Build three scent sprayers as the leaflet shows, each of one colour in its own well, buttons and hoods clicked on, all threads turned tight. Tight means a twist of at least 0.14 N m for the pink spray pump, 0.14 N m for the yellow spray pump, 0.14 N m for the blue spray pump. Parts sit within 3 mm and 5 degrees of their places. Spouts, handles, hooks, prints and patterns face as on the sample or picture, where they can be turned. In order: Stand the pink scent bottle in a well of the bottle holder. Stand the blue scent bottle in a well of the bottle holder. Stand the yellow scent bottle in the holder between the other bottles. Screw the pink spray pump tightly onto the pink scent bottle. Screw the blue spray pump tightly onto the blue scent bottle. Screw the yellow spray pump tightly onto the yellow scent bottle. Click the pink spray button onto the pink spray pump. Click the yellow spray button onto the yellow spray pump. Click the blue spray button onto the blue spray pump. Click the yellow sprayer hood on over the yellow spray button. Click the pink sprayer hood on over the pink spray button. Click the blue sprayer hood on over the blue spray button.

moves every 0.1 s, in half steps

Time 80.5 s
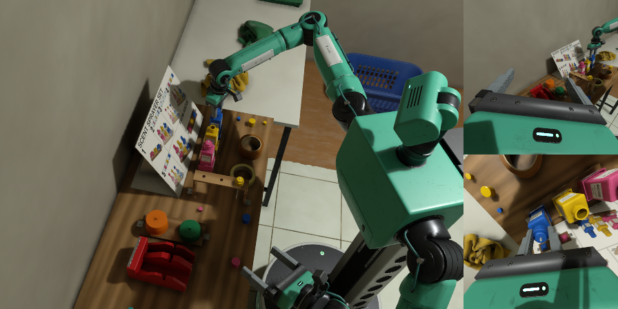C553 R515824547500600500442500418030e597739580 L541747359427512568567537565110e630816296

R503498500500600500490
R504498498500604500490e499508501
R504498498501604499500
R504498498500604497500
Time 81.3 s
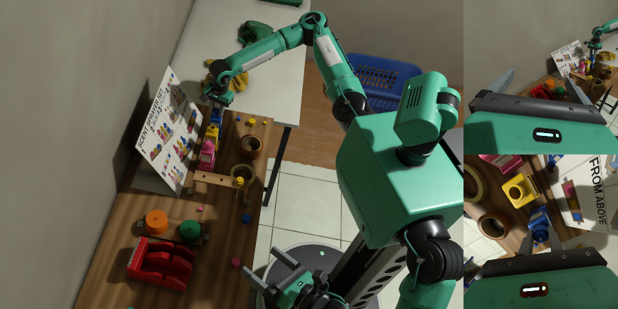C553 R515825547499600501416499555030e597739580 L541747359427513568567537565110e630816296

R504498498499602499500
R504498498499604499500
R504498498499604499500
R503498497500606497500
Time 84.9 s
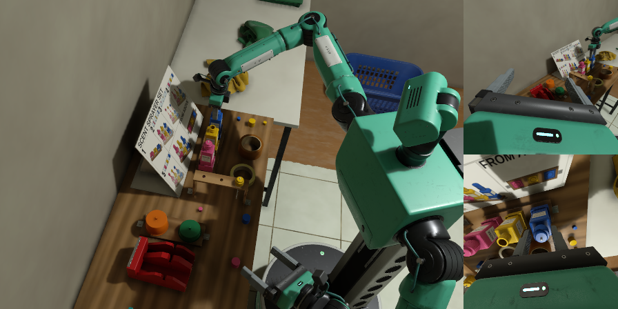C553 R515825547500600500513500599043e597739580 L541747359427513568567537565110e629816296

R503498500501398501500
R503498500501398501500
R503498497500398500500
R503496497500396500500e500508503
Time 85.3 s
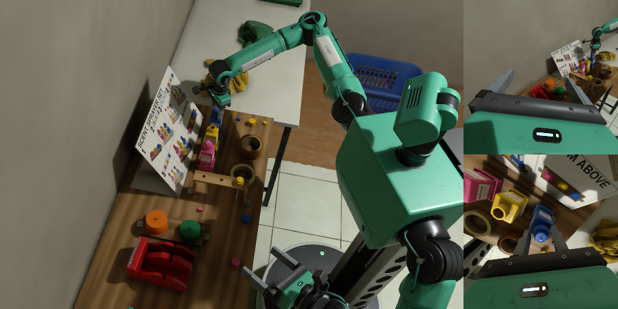C553 R516825547500600501441500581043e597739580 L541747359427513568567537565110e629816296

R501496499499396501500
R501496499499396501500
R504498498500398500500
R503498500500396500500
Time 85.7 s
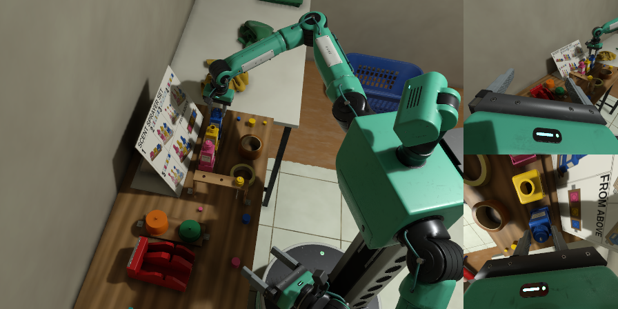C553 R516825547500600500401500517043e597740580 L541747359427512568567537565110e629816296

R503498500500396500500
R501498499500398500500
R503498497500398500500
R503498497500398500500
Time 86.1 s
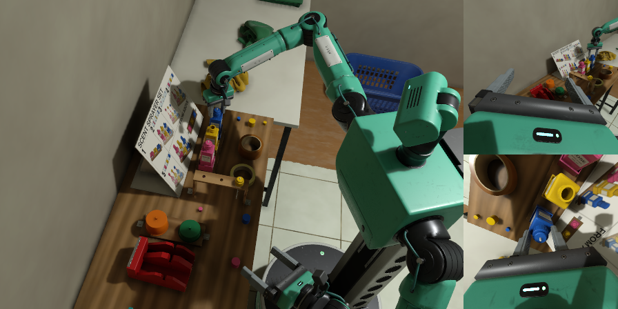C553 R515825547500600500418501443043e597739580 L541747359427513568567537565110e629816296

R503496500500396503500
R503496500499404501500
R503498500500440500500
R501498499500478500500
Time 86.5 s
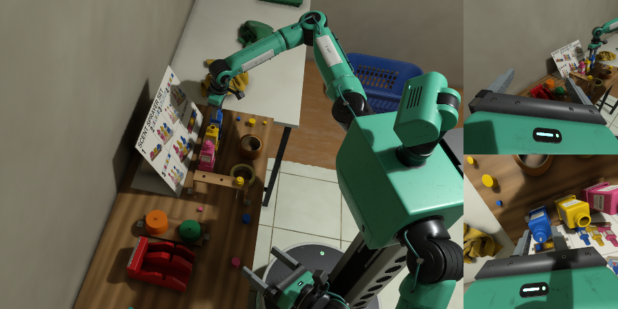C553 R516825547500600500468500405043e597739580 L541747359427512568567537565110e629816296

hold
hold
R501498499501522501460
R503498497501548501460
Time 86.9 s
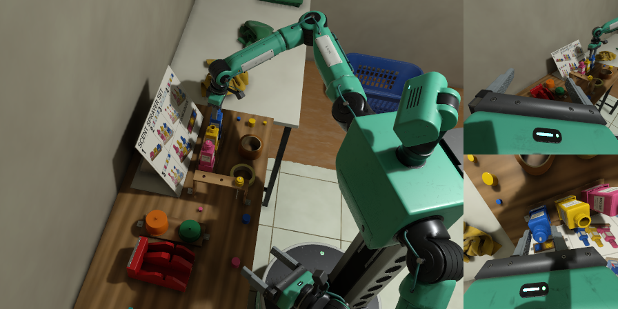C553 R515825547500600500464500407033e597739580 L541747359427512568567537565110e629816296

R504498498500578500467
R504498498499598499500e499508501
R504498498499608499500
R504498498501608499500
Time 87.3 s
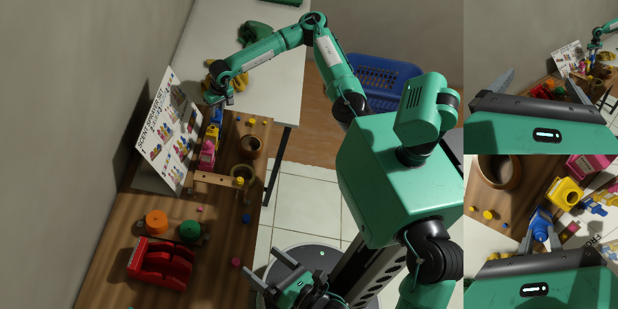C553 R515825547500600500414500450030e597740580 L541747359427513568567537565110e629816296

R504498498501610499500
R504498498499610499500
R504498498499610499500
R503498497500610497500
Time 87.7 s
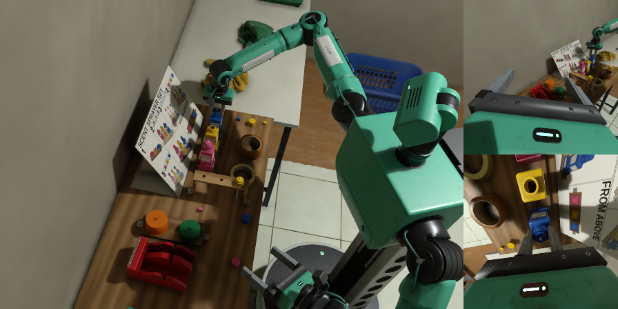C553 R515825547499600500404499528030e597739580 L541747359427513568567537565110e629816296

R503498497500610497500
R504498498499610499500
R504498498499610499500
R504498496499610499500
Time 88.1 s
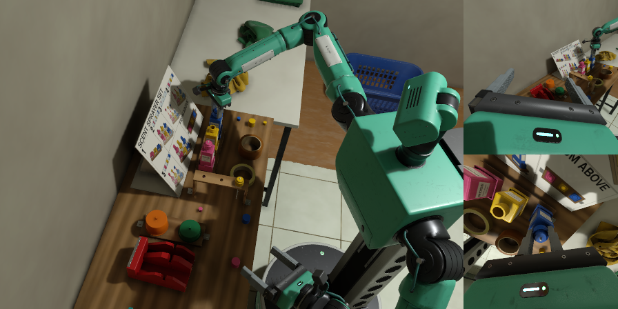C553 R515825548499600501455499589030e597739580 L541747359427513568567537565110e629816296

R504498496499610499500
R504498496499606499500e499510501 Le500500503
R503498497499570499500
hold
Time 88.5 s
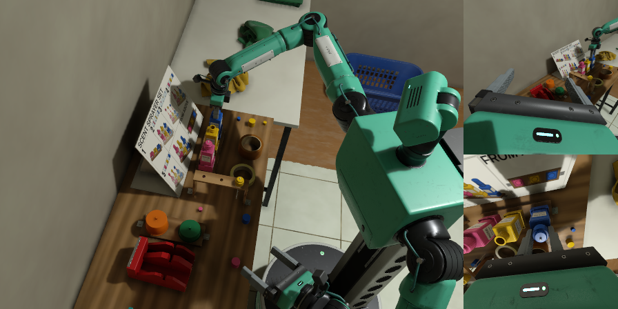C553 R516825547500600500520500598031e597740580 L541747359427513568567537565110e630816296

R503498497500506500500
hold
hold
R503498497500504500520
hold
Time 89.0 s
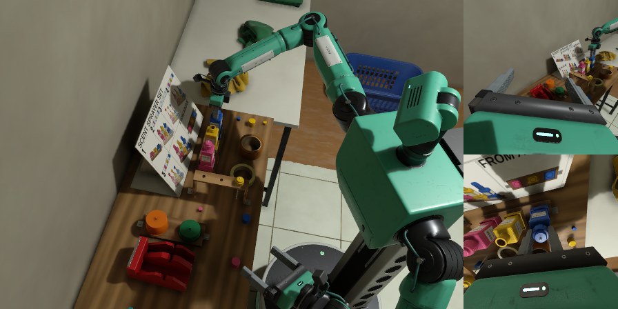C553 R516825547500600500522500598039e597740580 L541747359427513568567537565110e630816296

hold
hold
R503494500
R503476500
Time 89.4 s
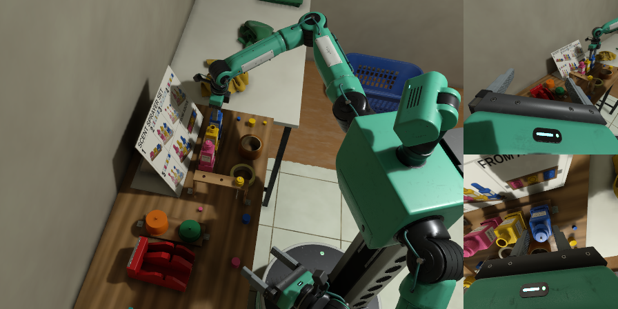C553 R516825547500600500523500597050e597740580 L541747359427513568567537565110e630816296

R503458497500498500500
R505442489500486500500
R509438476500472500500
R516446454500454500500
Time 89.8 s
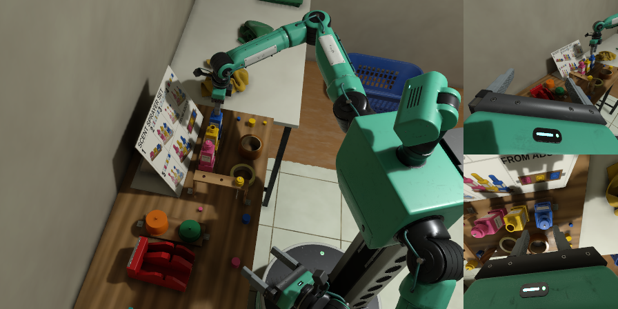C553 R517813544500600500509500600050e600738580 L541747359427512568567537565110e630816296

R521462434500438500500
R525474424500428500500
R526482420500426500500
R526488420500428500500
